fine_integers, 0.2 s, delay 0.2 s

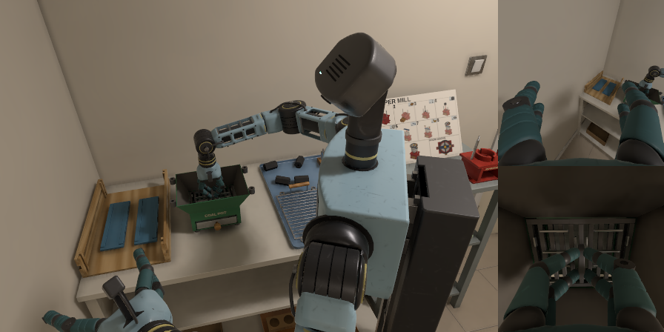R 556 -301 124, 4 -8 -100, -87 -50 0, 3, tips 19 -9 129, 19 10 130, -19 10 130, -19 -9 130. L 369 393 490, 88 -43 -21, -43 -90 7, 112, tips 19 66 131, 19 -66 131, -19 -66 131, -19 66 131. Base. Camera 52 622 897, 30 -79 -54, -95 -32 -6
55600,-30068,12420,26751,-15490,1215,286,1874,-868,12942,1857,1038,13031,-1857,1042,12989,-1857,-868,13017,36866,39296,48967,21780,-4316,17297,11170,1856,6612,13103,1857,-6613,13101,-1857,-6613,13101,-1857,6615,13100,0,0,0

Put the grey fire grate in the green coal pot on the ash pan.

55545,-30088,12189,26754,-15494,1173,0,1874,-171,12644,1857,-263,12431,-1857,-161,12486,-1857,332,12516,36788,39311,48986,21777,-4319,17303,11170,1856,6612,13103,1857,-6616,13100,-1857,-6616,13100,-1857,6616,13100,-1,2,0
